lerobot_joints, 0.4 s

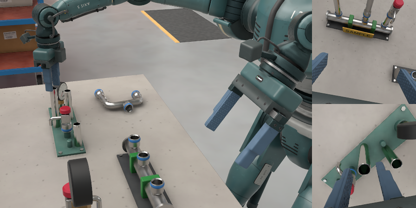R joints 103 46 -121 52 -69 79 -133, 571 -444 149, 0 1 -100, -71 -71 0, 38. L joints 118 67 -102 107 -92 67 -153, 531 300 315, 57 -15 -80, -26 -97 0, 110. Torso joints 389. Base. Camera 954 764 669, -48 -77 -43, -85 52 1
{"right_j1.pos": 103.4, "right_j2.pos": 45.6, "right_j3.pos": -121.1, "right_j4.pos": 52.3, "right_j5.pos": -68.8, "right_j6.pos": 79.4, "right_j7.pos": -132.9, "right_grip.pos": 34, "left_j1.pos": 117.8, "left_j2.pos": 67.2, "left_j3.pos": -101.7, "left_j4.pos": 107.2, "left_j5.pos": -91.6, "left_j6.pos": 67.2, "left_j7.pos": -153.1, "left_grip.pos": 100, "t1.pos": 388.8, "forward.pos": 0.0, "left.pos": 0.0, "turn_left.pos": 0.0}

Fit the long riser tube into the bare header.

{"right_j1.pos": 99.2, "right_j2.pos": 45.2, "right_j3.pos": -120.7, "right_j4.pos": 51.4, "right_j5.pos": -69.0, "right_j6.pos": 75.7, "right_j7.pos": -133.3, "right_grip.pos": 34, "left_j1.pos": 117.8, "left_j2.pos": 67.2, "left_j3.pos": -101.7, "left_j4.pos": 107.2, "left_j5.pos": -91.5, "left_j6.pos": 67.2, "left_j7.pos": -153.0, "left_grip.pos": 100, "t1.pos": 388.9, "forward.pos": -0.1, "left.pos": 0.0, "turn_left.pos": 0.0}
